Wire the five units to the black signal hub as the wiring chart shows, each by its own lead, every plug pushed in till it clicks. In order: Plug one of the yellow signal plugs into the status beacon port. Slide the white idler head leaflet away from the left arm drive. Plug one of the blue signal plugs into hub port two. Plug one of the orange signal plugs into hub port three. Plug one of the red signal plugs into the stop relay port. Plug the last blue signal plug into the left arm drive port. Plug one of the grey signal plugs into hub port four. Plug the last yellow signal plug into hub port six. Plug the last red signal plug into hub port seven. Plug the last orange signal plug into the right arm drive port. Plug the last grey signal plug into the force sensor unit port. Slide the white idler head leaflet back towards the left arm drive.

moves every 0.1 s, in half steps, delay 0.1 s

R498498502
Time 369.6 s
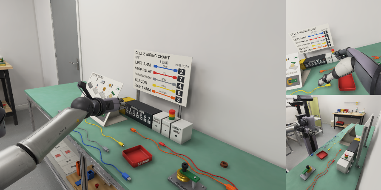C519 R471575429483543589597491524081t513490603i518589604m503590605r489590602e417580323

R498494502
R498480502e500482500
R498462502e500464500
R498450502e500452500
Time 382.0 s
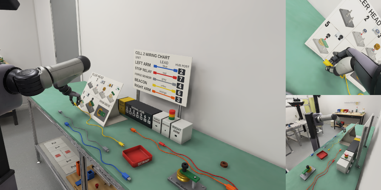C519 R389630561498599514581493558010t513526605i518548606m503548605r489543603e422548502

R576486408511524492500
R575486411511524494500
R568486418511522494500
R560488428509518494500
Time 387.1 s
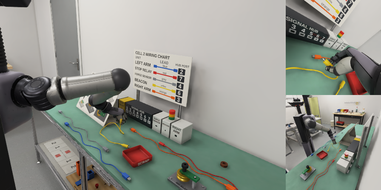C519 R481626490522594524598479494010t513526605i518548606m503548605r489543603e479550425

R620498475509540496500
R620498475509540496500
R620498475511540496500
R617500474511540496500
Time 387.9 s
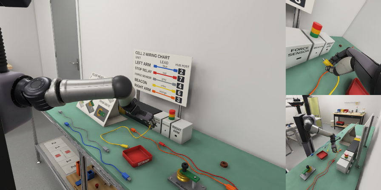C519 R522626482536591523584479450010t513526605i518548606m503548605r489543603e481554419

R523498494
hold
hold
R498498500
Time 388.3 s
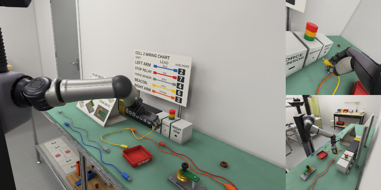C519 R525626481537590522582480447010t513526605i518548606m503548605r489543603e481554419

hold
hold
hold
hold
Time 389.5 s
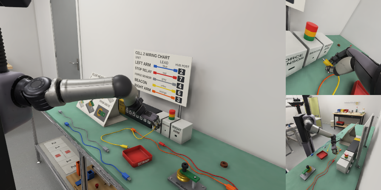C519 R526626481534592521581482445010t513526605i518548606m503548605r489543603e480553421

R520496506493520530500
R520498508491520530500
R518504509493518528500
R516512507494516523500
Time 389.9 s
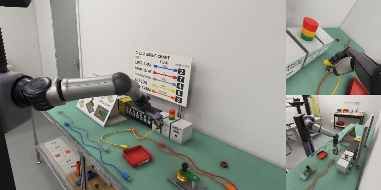C519 R529626482519597513576494436010t513526605i518548606m503548605r489543603e479552429

R511524506497510515500
R509534506497506507500
R505542505498502502500
R503544506
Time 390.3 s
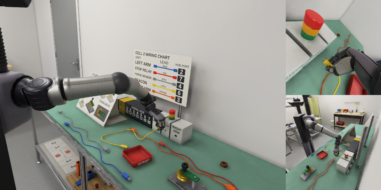C519 R531631483510599510572499431010t513526605i518548606m503548605r489543603e477555436

R503536504
R500524502
R500512500
hold
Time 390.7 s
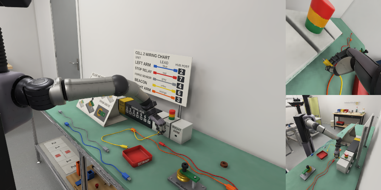C519 R532637484510599510572499431010t513526605i518548606m503548605r489543603e476558438

hold
hold
hold
R500496500502498498500
R504494501503494495500
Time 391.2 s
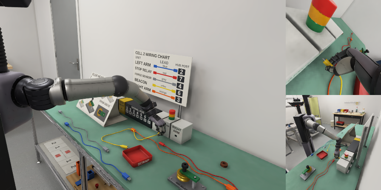C519 R532638484510599510573499431010t513526605i518548606m503548605r489543603e476558439

R507496505
R507496507
R505498507
R505498507
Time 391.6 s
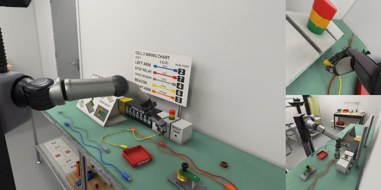C519 R534638485512599512574499433010t513526605i518548606m503548605r489543603e476559439

R505498505
R503496506
R503496504
R503498504
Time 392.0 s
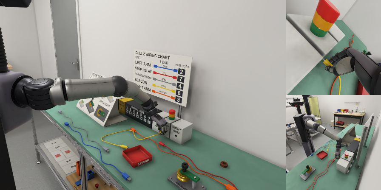C519 R535638486512599512574499433010t513526605i518548606m503548605r489543603e475559441

R503498504
R503498504
R503496506
R505498505
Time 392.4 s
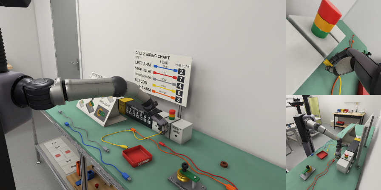C519 R535638487512599511574499433010t513526605i518548606m503548604r489543603e474560442

R505498507
R496498501
hold
R496498499
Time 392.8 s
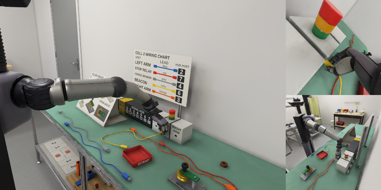C519 R536638487512599512574499433010t513526605i518548606m503548604r489543603e474560442

hold
hold
hold
R498496500t502527489i499482493m501494498r501496498
R499498504t503531486i499480491m501493497r501495498
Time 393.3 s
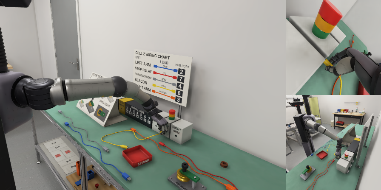C519 R536638487512599512574499433010t514526605i518548606m503548604r489543602e474560442

R499498506i499479491
R501498506t503531486m500493497
R505498507
R506498509502500500500
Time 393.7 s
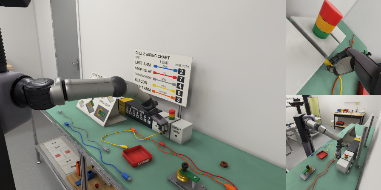C519 R536638487512599511574499433009t514527605i517548607m504548605r489542602e474561443

R498500502500500500500t503532485i498478490m500492496
hold
hold
hold
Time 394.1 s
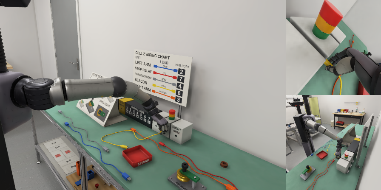C519 R536638487512599511574499433009t514526605i519548607m503547605r489542602e474561443

hold
R498498502
hold
R499498504502500498500
R501498506504500497500
R504500509
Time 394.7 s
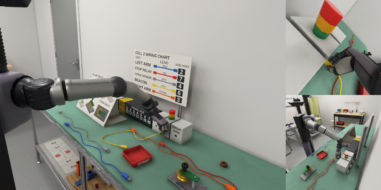C519 R536638487512599511574499433009t514526605i519548607m503547605r489542602e474561442

R506498511
R507498515
R507498517
R510498519
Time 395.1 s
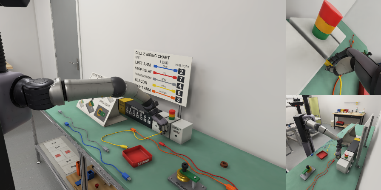C519 R536638487512598512574499432009t513526605i519548607m503547605r489542602e473562444

R510500519
R507498517
R510500519
R512500520
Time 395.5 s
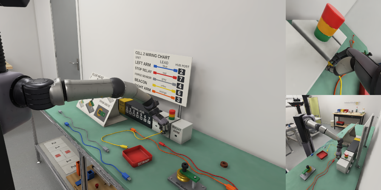C519 R537638488512599512574499432009t512526605i519548607m503547604r489542602e472563445

R512500522
R512500520
hold
R503504506500500500500
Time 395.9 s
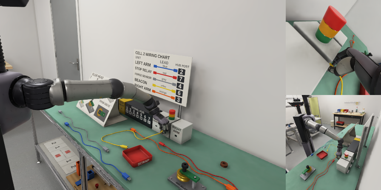C519 R538638489512599512574499432009t509526605i519548607m502547604r489543603e471565447

hold
hold
hold
hold
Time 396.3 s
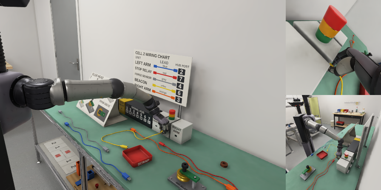C519 R538638489512599511573499432009t509526605i519548607m503547604r489543603e472564446

hold
R499502504
R494502499
R491500496
R489500494
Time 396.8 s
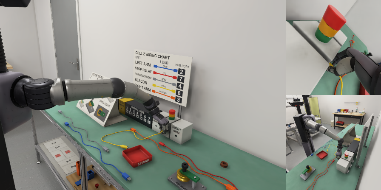C519 R537638489512599512573499432009t510526605i519548607m503547604r489542603e472563445

hold
hold
hold
R496496499500500500500
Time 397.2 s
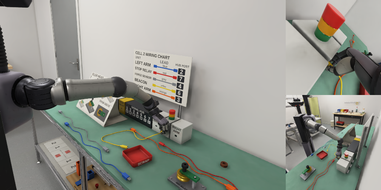C519 R537638488512599512573499432009t512526605i520548607m503547604r489542602e473561444

hold
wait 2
R498496498
hold
hold
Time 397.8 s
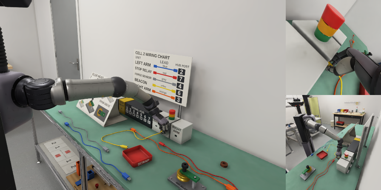C519 R537638488512599512573499432009t512526605i520548607m503547604r489542602e473561444

hold
Rm501492497
Rt504529488i497481492m501494497r501498498
Rt502515495i498493497m501501499r500506500
Rt501500499i500507499m500508500r499511501
Rt501495500i501509499m500509501r499512500
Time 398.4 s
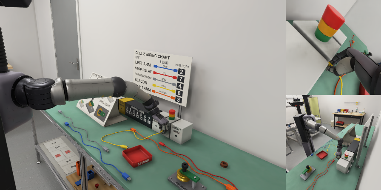C519 R537638489512599512574499432011t512527604i518551607m503550605r489547602e473561444

R497498496t501494500i500508498m500508501r500508500
Rt501494500m500504500r501507500
Rt500498500i500501500m500501500r501504500
Rr500503500
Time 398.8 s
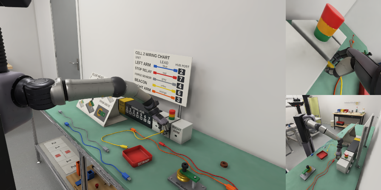C519 R537638488512599512573499432025t513521604i518558605m503557605r490557602e473561444

R496492499t500495500i500505500m500506500r500507500
R493484495
R493468493498500500500
R493450493
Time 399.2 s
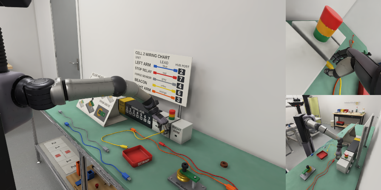C519 R536635488512599512574499432034t513516604i518563605m503563605r489563602e474559442

R490430500500496498500
R485416505501492496500
R478404514502484491500
R470396524504478489500e511454451
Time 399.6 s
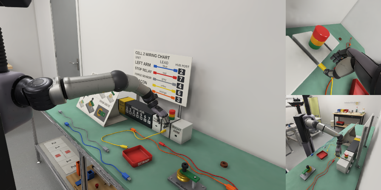C519 R535624488513598512576498435035t513516604i518563605m503563605r490564602e475553439

R462392534505470485500e508456448
R456388539506466480500
R455386541506464478500
R453386543504462477500
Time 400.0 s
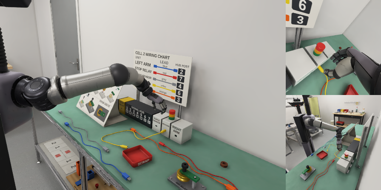C519 R528602495521596519587491452035t513516604i518563605m503563605r490564602e477543428

R455386543504462477500
R455386543503464475500e497474474
R457392541501466475500
R458400538502468477500
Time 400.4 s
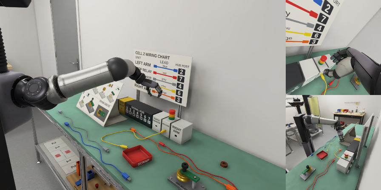C519 R521585502529592526593480469035t513516604i518563605m503563605r490564602e476538424

R465418531501474482500
R474440523502482487500
R484464513500490492500
hold
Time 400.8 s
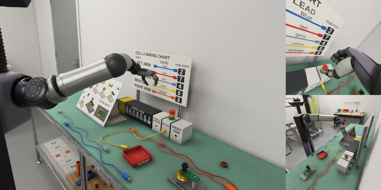C519 R516571508534588532594469484035t513516604i518563605m503563605r490564602e475533422

hold
hold
B501501500
B504505501
B510513503
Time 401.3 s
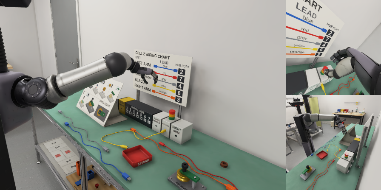C519 R516570508535588532594469484035t513516604i518563605m503563605r490564602e475533422

B518522506
B525531508
B531538509
B535544510
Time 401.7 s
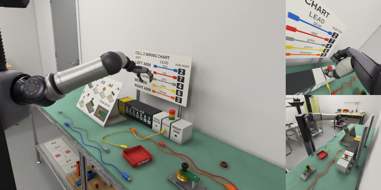C519 R507570519534588533594469486035t513516604i518563605m503563605r490564602e468533433

B539548512
B541551513
B542553513
B541553513
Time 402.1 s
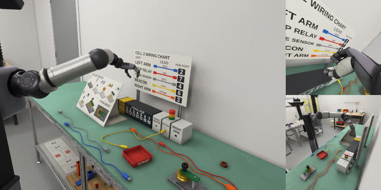C519 R485570548533588534594469489035t513516604i518563605m503563605r490564602e446533463

B540550512
B537547511
B534542510
B528535509
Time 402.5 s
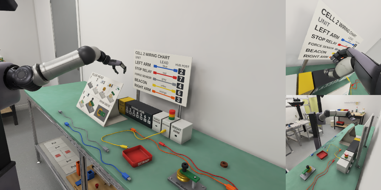C519 R463570573532588534595469493035t513516604i518563605m503563605r490564602e428533486

B522527507
B516519505
B509511503
hold
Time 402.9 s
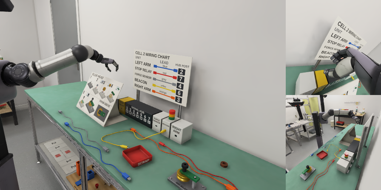C519 R451570586531588535595469494035t513516604i518563605m503563605r490564602e420533496

R501498496
hold
hold
hold
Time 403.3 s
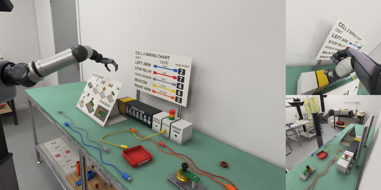C519 R451570585531588535595469494035t513516604i518563605m503563605r490564602e420533496

R496498501498496498500
R498500498494490499500
R497502496489482498500
R496502499485476497500
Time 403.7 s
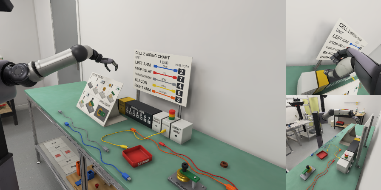C519 R451570586530589534595468499035t513516604i518563605m503563605r490564602e420534495

R494502499483470497500
R492504500481468497500
R491502498480468502500
R491502496478470504500
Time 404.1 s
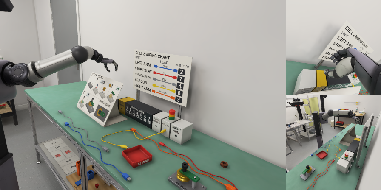C519 R450571586526592530593468519035t513516604i518563605m503563605r490564602e421535491

R491498494476474513500
R489496494473478517500
R488494492472480522500
R488492492472482524500
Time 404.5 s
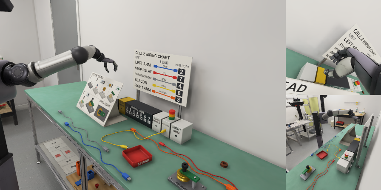C519 R448572584515597518590479537035t513516604i518563605m503563605r490564602e421534491

R488492492471484528500
R486492492471484528500
R486494492473484528500
R486494492475484529500
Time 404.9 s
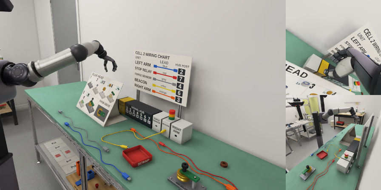C519 R446571582497600501587502548035t513516604i518563605m503563605r490564602e419531495

R488494490475484529500
R488494490475484529500
R488494490475484531500
R486494492475484531500
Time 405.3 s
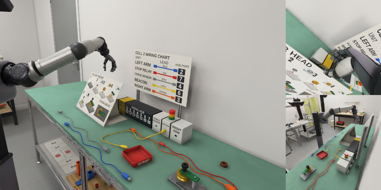C519 R444570580480597485580525555035t513516604i518563605m503563605r490564602e416531501

R486496492477486529500
R489498494480488526500
R491496494488492521500
R493496495492494514500
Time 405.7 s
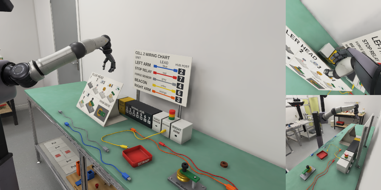C519 R441569579465589470569546556035t513516604i518563605m503563605r490564602e413532510

R493496497495496507500
R495498497
hold
hold
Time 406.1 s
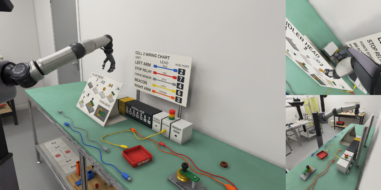C519 R441569578462586467565551556035t513516604i518563605m503563605r490564602e412532511

hold
R500512508
R497526519
R495542525
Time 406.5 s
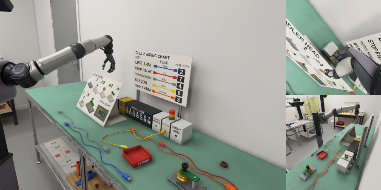C519 R441570579462586467565551556035t513516604i518563605m503563605r490564602e412532512

R493550526500502500500
R488550514
R486544499
R483538487e525512471
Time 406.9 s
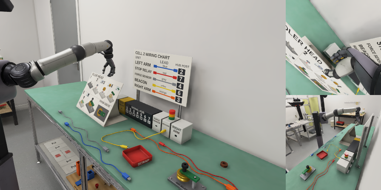C519 R439580583461586467566551556035t513516604i518563605m503563605r490564602e412536514

R483534485
R485526486
R488518492
R491510496
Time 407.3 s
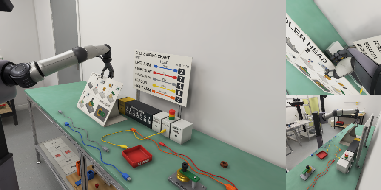C519 R437586581461586467566551556035t513516604i518563605m503563605r490564602e415537510

hold
hold
hold
Rt500504500i500497500m500496500r500495500
Rt500505500i500496500m500495500r500494500
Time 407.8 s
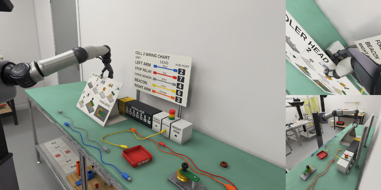C519 R437586580461586467566551556034t513516604i518563605m503563605r490563602e416537509

Rt500505500i500496500m500495500
Rt500504500i500496500m500495500r500494500
Rt500504500i500496500m500495500r500494500
Rt500504500i500496500m500495500r500494500
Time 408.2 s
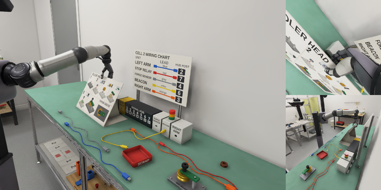C519 R437586580461586467566551556022t513522604i518557605m503556605r490555603e416537509

Rt500504500i500496500m500495500r500494500
Rt500504500i500496500m500495500r500494500
Rt500504500i500496500m500495500r500494500
Rt499504500i500496500m500495500r500494499
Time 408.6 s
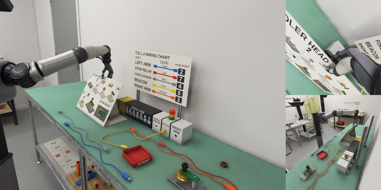C519 R437586580461586467566551556012t513527604i518553605m503550605r489548603e416537509

Rt499504500i500496500m500495500r500494499
Rt500505500i500496500m500495500
Rt500505500i500496500m500495500r500499500
Rt500505500i500496500r500501500
